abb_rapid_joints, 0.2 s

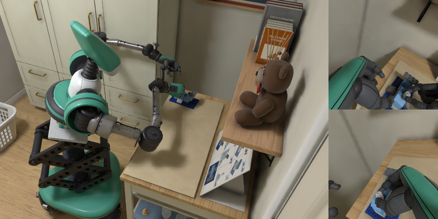R joints 90 23 -73 108 24 -73 124, 612 105 93, 31 69 -65, 91 -41 0, 3, tips 17 33 124, 18 57 126, 6 45 63, -10 43 56, -22 42 51. L joints 103 81 -81 117 84 -29 75, 607 202 134, 21 -80 -56, -96 -26 1, 28, tips 15 -17 124, 15 -76 125, 7 -44 74, -10 -40 66, -21 -39 60. Torso joints 93. Base. Camera 219 -1163 1057, 18 74 -65, 98 -20 5
T_ROB_R: MoveAbsJ [90.1,22.8,-73.2,108.2,24.1,-72.8,124.3], vmax, fine, tool0;
T_ROB_R: g_MoveTo 3.4;
T_ROB_R: Set_thumb [16.5,32.8,123.9];
T_ROB_R: Set_index [17.6,57.4,125.5];
T_ROB_R: Set_middle [6.5,45.2,62.9];
T_ROB_R: Set_ring [-10.4,42.7,56.0];
T_ROB_R: Set_little [-22.0,42.2,51.1];
T_ROB_L: MoveAbsJ [102.8,81.5,-81.2,117.4,83.8,-29.1,74.8], vmax, fine, tool0;
T_ROB_L: g_MoveTo 27.9;
T_ROB_L: Set_thumb [15.0,-17.1,124.5];
T_ROB_L: Set_index [15.0,-76.1,125.1];
T_ROB_L: Set_middle [6.6,-43.9,74.1];
T_ROB_L: Set_ring [-9.8,-40.3,65.7];
T_ROB_L: Set_little [-21.0,-38.8,59.6];
Set_torso [93.5];
Set_base [0.0,0.0,0.0];

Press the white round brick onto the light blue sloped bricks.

T_ROB_R: MoveAbsJ [90.0,23.0,-73.2,108.4,24.2,-72.8,124.2], vmax, fine, tool0;
T_ROB_R: g_MoveTo 0.0;
T_ROB_R: Set_thumb [18.8,56.7,115.0];
T_ROB_R: Set_index [20.4,34.0,114.5];
T_ROB_R: Set_middle [6.5,45.2,62.8];
T_ROB_R: Set_ring [-10.6,43.0,55.8];
T_ROB_R: Set_little [-21.7,42.2,51.2];
T_ROB_L: MoveAbsJ [102.8,81.5,-81.2,117.4,83.8,-29.2,74.8], vmax, fine, tool0;
T_ROB_L: g_MoveTo 28.2;
T_ROB_L: Set_thumb [15.2,-16.9,124.5];
T_ROB_L: Set_middle [6.6,-43.9,74.2];
T_ROB_L: Set_ring [-9.8,-40.1,65.4];
T_ROB_L: Set_little [-21.6,-38.9,59.9];
